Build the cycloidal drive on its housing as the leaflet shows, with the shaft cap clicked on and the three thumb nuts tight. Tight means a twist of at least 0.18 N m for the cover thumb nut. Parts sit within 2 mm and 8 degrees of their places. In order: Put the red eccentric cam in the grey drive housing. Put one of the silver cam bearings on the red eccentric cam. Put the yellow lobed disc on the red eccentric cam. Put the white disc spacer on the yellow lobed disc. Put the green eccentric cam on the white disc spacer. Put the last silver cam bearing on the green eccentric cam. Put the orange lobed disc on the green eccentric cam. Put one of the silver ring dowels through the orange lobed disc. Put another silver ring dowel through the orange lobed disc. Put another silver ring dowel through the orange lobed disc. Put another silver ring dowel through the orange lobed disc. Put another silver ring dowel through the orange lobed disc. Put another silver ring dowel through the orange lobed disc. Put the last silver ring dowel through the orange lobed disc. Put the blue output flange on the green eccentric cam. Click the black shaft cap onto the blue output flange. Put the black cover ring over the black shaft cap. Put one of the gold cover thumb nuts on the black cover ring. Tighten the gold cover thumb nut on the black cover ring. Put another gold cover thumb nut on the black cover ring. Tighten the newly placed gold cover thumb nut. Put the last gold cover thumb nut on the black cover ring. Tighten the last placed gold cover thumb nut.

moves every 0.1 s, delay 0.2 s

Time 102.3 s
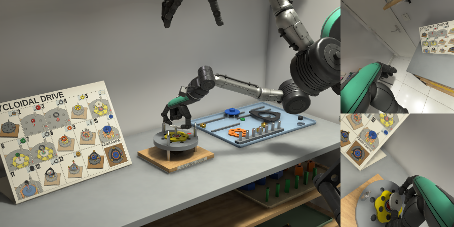C519 R506660679500600500421500561024t516520607i517573607m506545563r490543556l478542551e606633686 L513545552500600500600500502096t515512623i521394624m504394625r487393622l472396602e576562516

R501505500
R500505500
R500505499
R500505499
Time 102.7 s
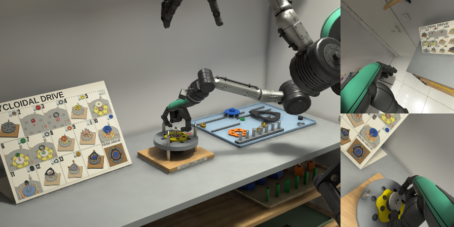C519 R506663679500600500421500561023t516520607i517572607m506545563r490543556l478542551e607633685 L513545552500600500600500502096t515512623i521394624m504394625r487393622l472396602e576562516

R500505500
R500505500
R500505500
R500504499
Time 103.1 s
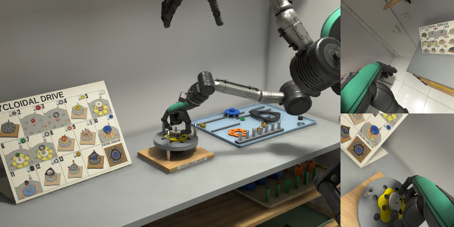C519 R506666679500600499421500561023t516520607i517572607m506545563r490543556l478542551e607634685 L513545552500600500600500502096t515512623i521394624m504394625r487393622l472396602e576562516

R500503500
hold
R501501500
hold
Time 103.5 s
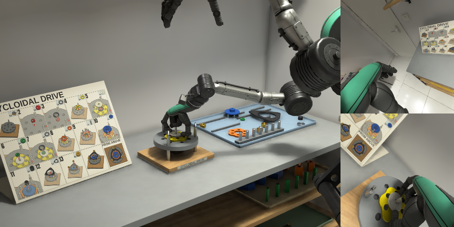C519 R506667678500600499421500561023t516520607i517572607m506545563r490543556l478542551e608634685 L513545552500600500600500502096t515512623i521394624m504394625r487393622l472396602e576562516

hold
Ri501495499
Rt500502500i500498500
R500499500t500499500i500501500
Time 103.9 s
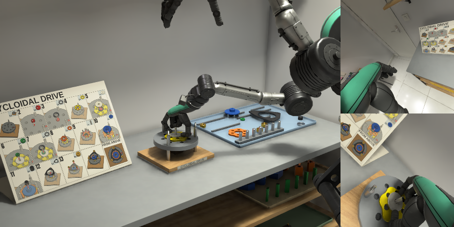C519 R506667678500600499421500561023t516520607i517573607m506545563r490543556l478542551e608634685 L513545552500600500600500502096t515512623i521394624m504394625r487393622l472396602e576562516

hold
Rt500498500i500502500
Rt499494501i499506501m500499504r500499502l500499501
Rt499494503i499507503m500499507r500498506l501498505
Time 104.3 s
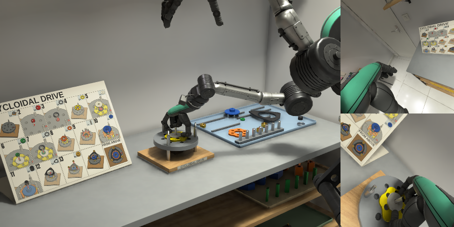C519 R506667678500600499421500561024t516520607i517573607m506545563r490543556l478542551e608634685 L513545552500600500600500502096t515512623i521394624m504394625r487393622l472396602e576562516

Rm500498507r500498504l500499503
Rm500500506r500498507l501498505
R500497500m500500504l500499504
R500493500m500501503r500499505
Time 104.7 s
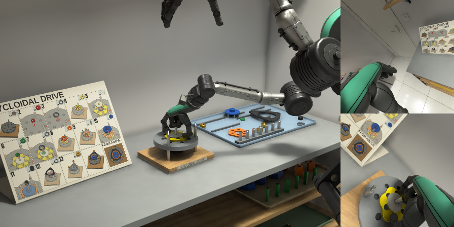C519 R506667678500600499421500561033t515514609i516580610m506543570r490541560l478540555e608634685 L513545552500600500600500502096t515512623i521394624m504394625r487393622l472396602e576562516

R500487500r500500502
R500483500m500500501r500500501l501500501
R501486500m500500501l501500501
hold
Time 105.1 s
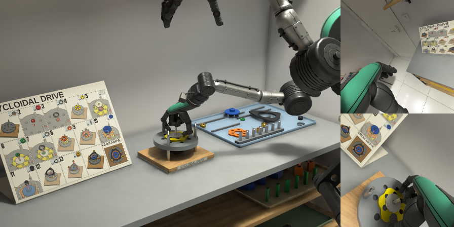C519 R506664678500600499421500561034t515514610i516580610m506544574r490540565l478539558e607633685 L513545552500600500600500502096t515512623i521394624m504394625r487393622l472396602e576562516

hold
R500500500
Rt501501499i500499498
R500494500t502506497i501493497
R501486501t502511497i501489498
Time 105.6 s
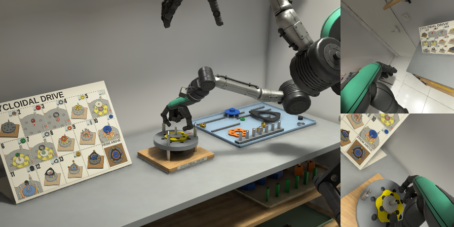C519 R507661678500600500421500561033t515514610i516580610m506544574r490540566l479539559e607633685 L513545552500600500600500502096t515512623i521394624m504394625r487393622l472396602e576562516

R507482509500503500500t500502499i500498499m500500499
R515483519500507500500t500500499i500499500m500499500
R521488526500511500500t500501500i500497500m500499500e512499513
R525493531500516500500m500500501
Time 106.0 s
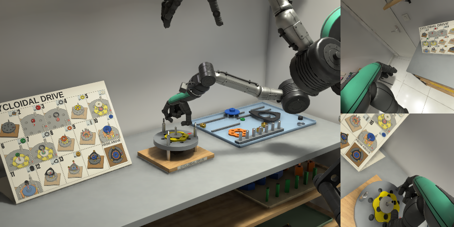C519 R508655681500600499423500564023t516520607i516573608m506544574r490540566l479539559e607633687 L513545552500600500600500502096t515512623i521394624m504394625r487393622l472396602e576562516

R527497534500518499500t501504500
R527500534500519499500t500502499m500501500
R526502534500519500500t500505498i501495498m500500498r500500499l500500499
R527503534500519500500t500501500i500500499m500500499r500500501l500500501
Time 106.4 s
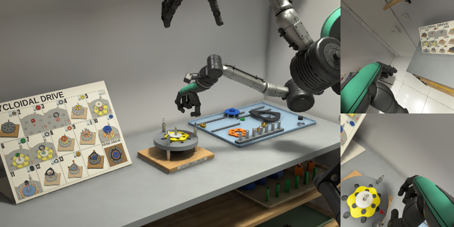C519 R519653694500600499439500580019t517522607i517569608m506543575r490540566l479539559e614633692 L513545553500600500600500502096t515512623i521394624m504394625r487393622l472396602e576562516

R527503534500519499500t500501500i500498499r499500500l500499500
R527503534500519499500i499502501m500500501r500500501l500500501
R527505534501519499500i500501501
R527506534501519499500e513500506
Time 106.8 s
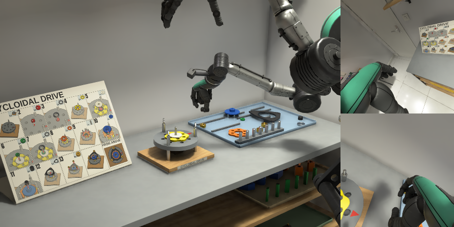C519 R531654709500600499464501593016t517525606i517568607m506543573r490540566l479539560e621635694 L513545552500600500600500502096t515512623i521394624m504394625r487393622l472396602e576562516

R526508534500519499500e512500506
R526510534500519500500
R526512533500519500500
R526513532500519500500
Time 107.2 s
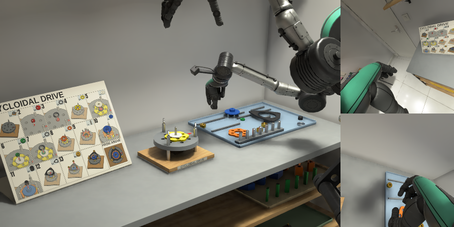C519 R542657723500600499492501600016t517525606i517569608m506543574r490540566l479539560e626635696 L513545552500600500600500502096t515512623i521394624m504394625r487393622l472396602e576562516

R525514532500519500500
R525516532501519499500
R525517532501519499500
R525517532500519500500
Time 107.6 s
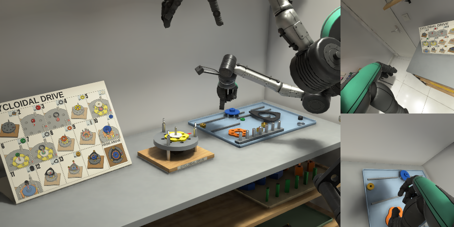C519 R553663737499600499520501598016t517525606i517569608m506543574r490540566l479539560e629636695 L513545552500600500600500502096t515512623i521394624m504394625r487393622l472396602e576562516

R524518531500519500500
R524518531500519500500e499497505
R524517531500519500500
R524517530501519500500
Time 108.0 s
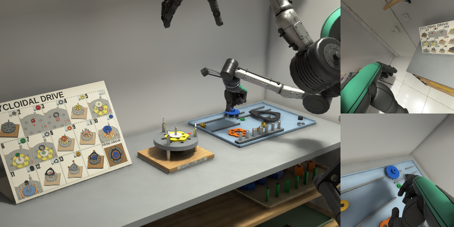C519 R564671751500600499546501589016t517525606i517569608m506543574r490540566l479539560e630636696 L513545552500600500600500502096t515512623i521394624m504394625r487393622l472396602e576562516

R522517528501518500500
R520517525500516500500
R515515520500511500500
R511514513
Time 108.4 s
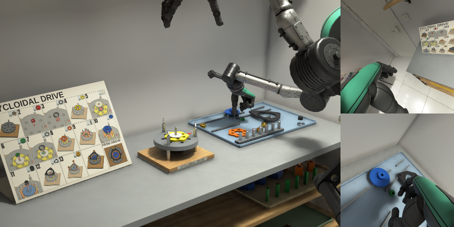C519 R574678763500600500569501573016t517525606i517569608m506543574r490540566l479539560e627634698 L513545552500600500600500502096t515512623i521394624m504394625r487393622l472396602e576562516

R506509507501502500500
hold
hold
hold
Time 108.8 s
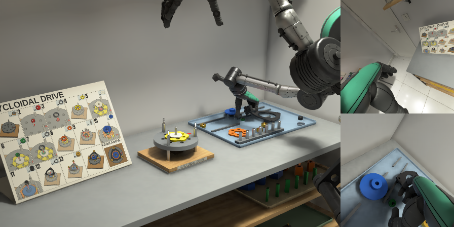C519 R578684768500600500574500567016t517525606i517569608m506543574r490540566l479539560e626633698 L513545553500600500600500502096t515512623i521394624m504394625r487393622l472396602e576562516

R500500500
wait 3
R499500500
R499502500
R499503500
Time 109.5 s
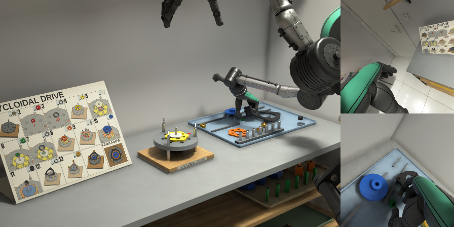C519 R577684768500600500574500567016t517525606i517569608m506543574r490540566l479539560e626633698 L513545552500600500600500502096t515512623i521394624m504394625r487393622l472396602e576562516

R499504500
R499504500
R499504500
R500503500
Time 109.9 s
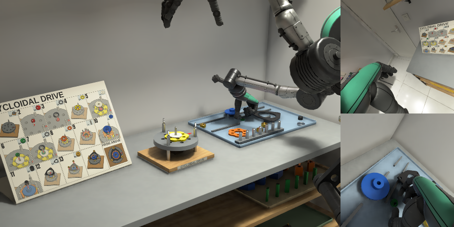C519 R577685768500600500574500567016t517525606i517569608m506543574r490540566l479539560e625633698 L513545552500600500600500502096t515512623i521394624m504394625r487393622l472396602e576562516

R500503500
R501503500
R500502500
R500502500
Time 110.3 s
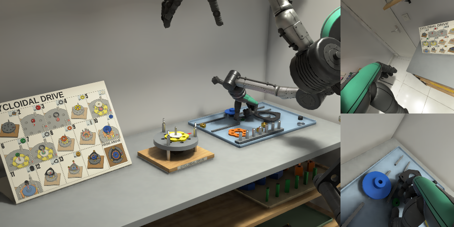C519 R577687768500600500574500567016t517525606i517569608m506543574r490540566l479539560e625633698 L513545552500600500600500502096t515512623i521394624m504394625r487393622l472396602e576562516

R500502500
R500502499
hold
R500502500
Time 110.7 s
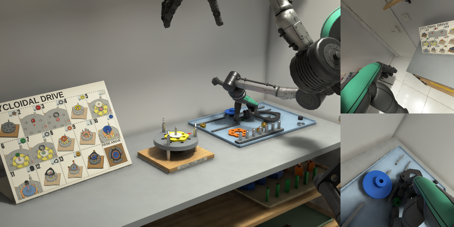C519 R577688768500600500574500567016t517525606i517569608m506543574r490540566l479539560e625633698 L513545552500600500600500502096t515512623i521394624m504394625r487393622l472396602e576562516

hold
R500499500
hold
R500500500i499501500
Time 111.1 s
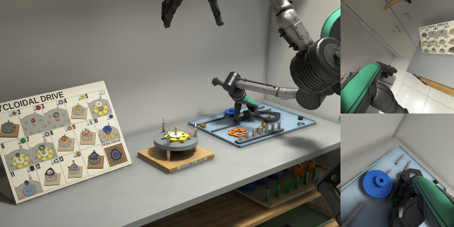C519 R577688768500600500574500567016t517525606i517568607m506543574r490540566l479539560e625633698 L513545552500600500600500502096t515512623i521394624m504394625r487393622l472396602e576562516

hold
Ri500501500
hold
Rt500502500i500498500
R502499500t501505500i501495500
R503498500
R503498500i501495500
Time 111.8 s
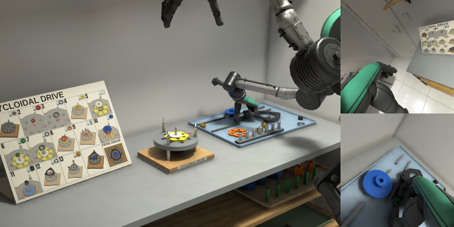C519 R577688768500600500574500567015t517526606i517568607m506543574r490540566l479539560e625633698 L513545552500600500600500502096t515512623i521394624m504394625r487393622l472396602e576562516

Ri500495500
Rt500501500
Rt500502500i500495500
Rt500503500i501495500
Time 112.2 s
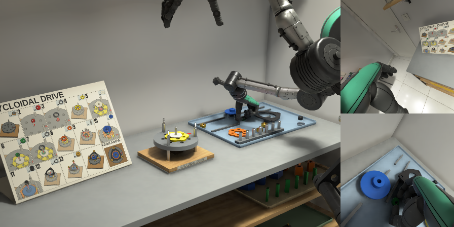C519 R578687768500600500574500567008t518530606i518562608m506543574r490540566l479539560e626634698 L513545552500600500600500502096t515512623i521394624m504394625r487393622l472396602e576562516

Rt500499500i500499500
Rt500502498i500498498m500500499r500500498l500500499
Rt500503498i500497498m500500497r500500497l501500497
R500500499t501505498i501496498
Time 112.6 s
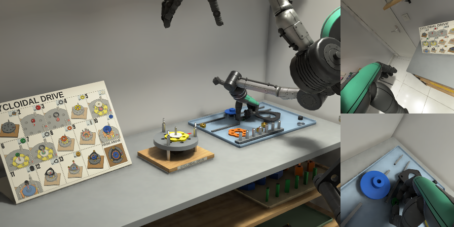C519 R578687768500600500574500567007t517530606i518560608m506543574r490540566l479539560e626634698 L513545552500600500600500502096t515512623i521394624m504394625r487393622l472396602e576562516

R498494498m500500497r500500497
R496487496500499499500i501495498m500500497r500500497l500500497
R489481491500496500500m500500497
R481480485500491500500m500500497r500500497
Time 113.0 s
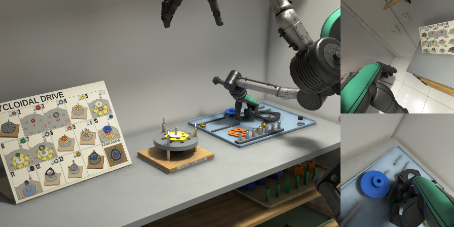C519 R577685767500600500574500568005t518532606i518561608m506543570r490540562l479539556e626634698 L513545553500600500600500502096t515512623i521394624m504394625r487393622l472396602e576562516

R473479478500484500500m500500497r500500497l501501498
R467478472500477499500
R463478470500473500500i501494497m500500497r500501497l500501498
R462478469500472500500
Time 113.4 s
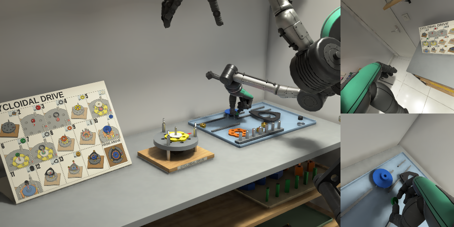C519 R566676758500600500557500582005t518532606i518561608m506544567r490540559l479540554e626635696 L513545552500600500600500502096t515512623i521394624m504394625r487393622l472396602e576562516

R462478469500472500500
R461479469500473500500t499503498m500501498r499501499l500501499e496496504
R462480468500473500500
R463481466499472500500
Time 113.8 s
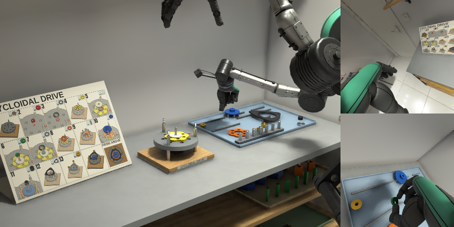C519 R550667745501600501519499598005t518532606i518561608m506544564r490541557l478541552e625634697 L513545552500600500600500502096t515512623i521394624m504394625r487393622l472396602e576562516

R464483463499472500500m500501499r500502499l500501499
R465484461500473501500
R468488459500473501500
R470490457499472501500
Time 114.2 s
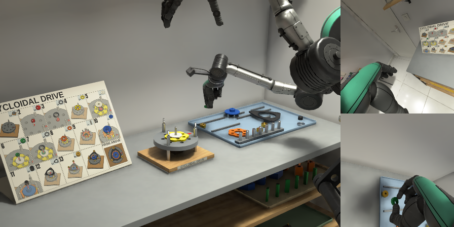C519 R534659730501600501479500598006t518532606i518561608m506545563r490543556l478542551e621633697 L513545552500600500600500502096t515512623i521394624m504394625r487393622l472396602e576562516

R472493455499472500500
R474495453500472500500
R475497452500473501500e492498499
R476498452499473501500
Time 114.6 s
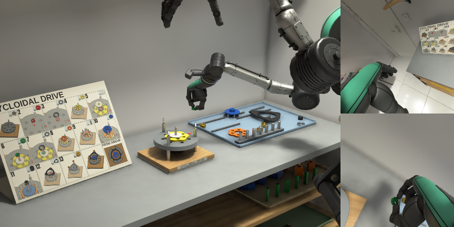C519 R522656711501600501441500581006t518532606i518561608m506545562r490543556l478542551e618633695 L513545552500600500600500502096t515512623i521394624m504394625r487393622l472396602e576562516

R477498454499472500500
R477499454499473500500
R479500459499476501500
R482502465499480501500
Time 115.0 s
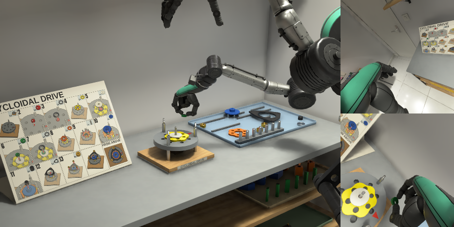C519 R512655691501600501414501551006t518532606i518561608m506545562r490543556l478542551e613631694 L513545552500600500600500502096t515512623i521394624m504394625r487393622l472396602e576562516

R487504475499487501500
R492507484
R496506492500499500500
hold
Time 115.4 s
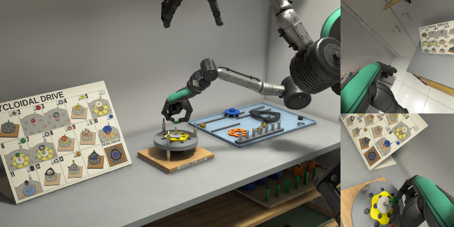C519 R506657679500600500406500533006t518532606i518561608m506545562r490543556l478542551e609631691 L513545552500600500600500502096t515512623i521394624m504394625r487393622l472396602e576562516

hold
hold
hold
R500500500500498500500
R501500501500494500500
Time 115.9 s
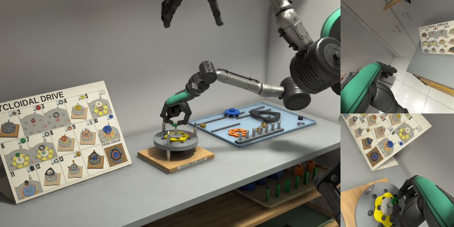C519 R505658678500600500406500533006t518532606i518561608m506545562r490543556l478542551e608631691 L513545552500600500600500502096t515512623i521394624m504394625r487393622l472396602e576562516

R501501501500491500500
R501501501500490500500
R501502501499491500500
R500502501
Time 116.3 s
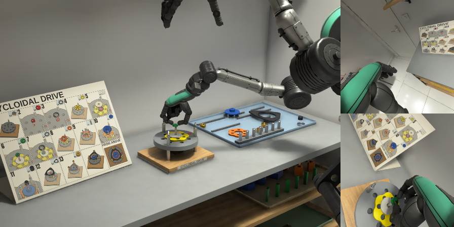C519 R506658679500600500402500522006t518532606i518561608m506545562r490543556l478542551e609631693 L513545552500600500600500502096t515512623i521394624m504394625r487393622l472396602e576562516

hold
R499501500
hold
hold
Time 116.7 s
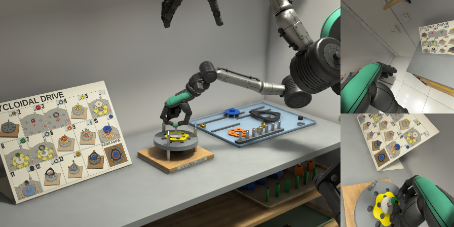C519 R505659679500600499402500518006t518532606i518561608m506545562r490543556l478542551e610630693 L513545552500600500600500502096t515512623i521394624m504394625r487393622l472396602e576562516

R501500501
R501501501
R500501502
hold
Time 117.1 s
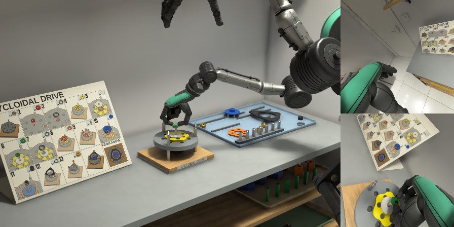C519 R505659679500600499402500518006t518532606i518561608m506545562r490543556l478542551e610630694 L513545552500600500600500502096t515512623i521394624m504394625r487393622l472396602e576562516

R499501501
hold
R499501500
R500502499
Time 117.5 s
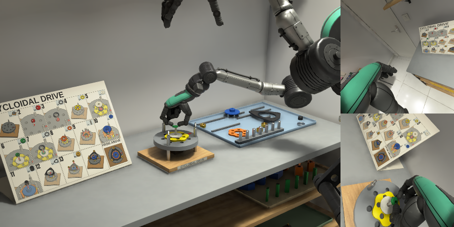C519 R505659679500600499402500518006t518532606i518560608m506545562r490543556l478542551e610630694 L513545552500600500600500502096t515512623i521394624m504394625r487393622l472396602e576562516

R500500500
hold
hold
hold
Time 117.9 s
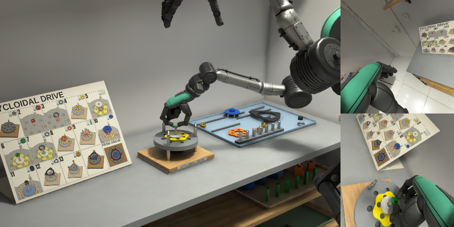C519 R505660679500600499402501518006t518532606i518560608m506545562r490543556l478542551e610630694 L513545552500600500600500502096t515512623i521394624m504394625r487393622l472396602e576562516

hold
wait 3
R499500500
R499501500t499502499
R500502500
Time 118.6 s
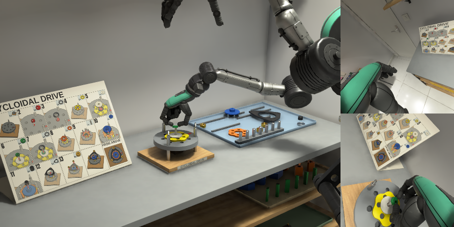C519 R505660679500600499402500518006t518532606i518560608m506545562r490543556l478542551e610630693 L513545552500600500600500502096t515512623i521394624m504394625r487393622l472396602e576562516

R500504499
R500506499
R500507500
R501505500
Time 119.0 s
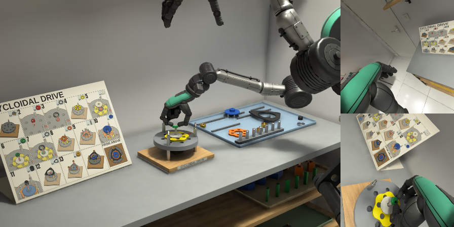C519 R505660679500600499402500518006t517532607i518560608m506545562r490543556l478542551e610631693 L513545552500600500600500502096t515512623i521394624m504394625r487393622l472396602e576562516

R501504500
R500504499
R500505499
R500505499
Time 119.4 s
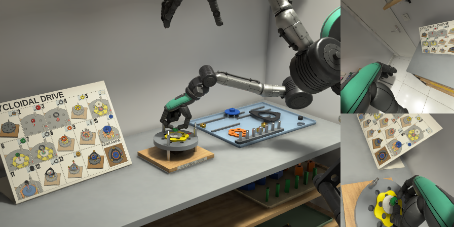C519 R505663679500600499402500518006t517532607i518560608m506545562r490543556l478542551e611631693 L513545552500600500600500502096t515512623i521394624m504394625r487393622l472396602e576562516

R500505499
R500505499
R500504499
R499503499t501503498
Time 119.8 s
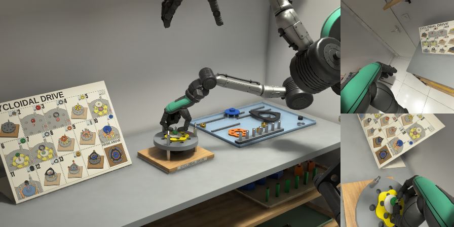C519 R505665679500600499402500518006t517532607i518560608m506545562r490543556l478542551e611632693 L513545553500600500600500502096t515512623i521394624m504394625r487393622l472396602e576562516

R499502499
hold
hold
hold
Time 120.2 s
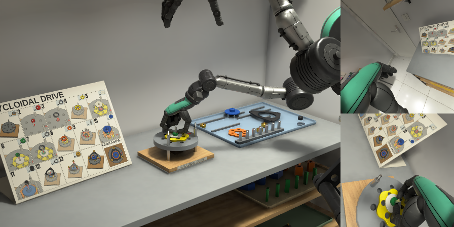C519 R505666679500600499402501518006t517532607i518560608m506545562r490543556l478542551e611632692 L513544553500600500600500502096t515512623i521394624m504394625r487393622l472396602e576562516

Rt500501499i500498499
Rt500499500i500501500
hold
R500499499t500498500i500502500
R500499500501500500500t500497501i499503500
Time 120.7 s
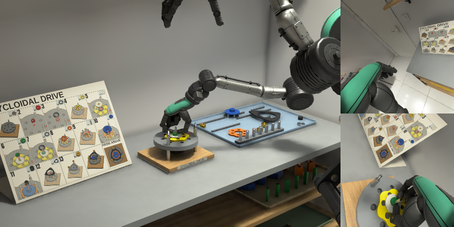C519 R505666679500600499402500518007t516531607i518560608m506545562r490543556l478542551e611632692 L513545552500600500600500502096t515512623i521394624m504394625r487393622l472396602e576562516

Rt500495500i499505500m500500501r500499501l500500501
Rt500495500i499507500m500499505r500497503l501498503
Rt500496499m500498507r500498506l501497504
Rm500498507r500500505l500499503
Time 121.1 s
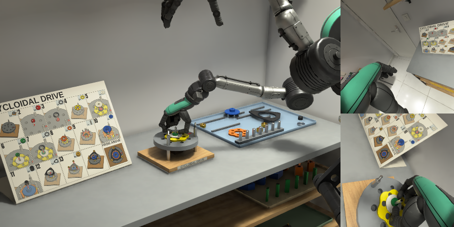C519 R505666679500600500402500518014t516526607i517565608m506545564r490542557l478542552e611632692 L513545552500600500600500502096t515512623i521394624m504394625r487393622l472396602e576562516

Rm500500506r500500503l500499502
Rm500500505r500500502l500500502
Rr500500502
Rr500500502
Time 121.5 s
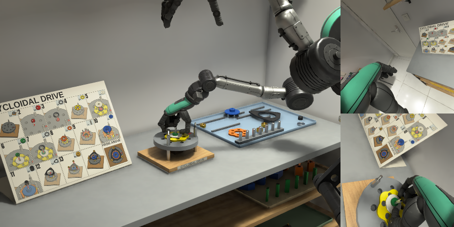C519 R505666679500600500402500518017t517524606i517569608m506544572r490541562l478540555e611632692 L513545552500600500600500502096t515512623i521394624m504394625r487393622l472396602e576562516

Rr500500502l500500502
Rt500499500i500501500r500500502
R500494500t500494500i499506500
R501485500r500499501l501500501
R505477504500503500500r500499501l501500501
R512472509500507500500
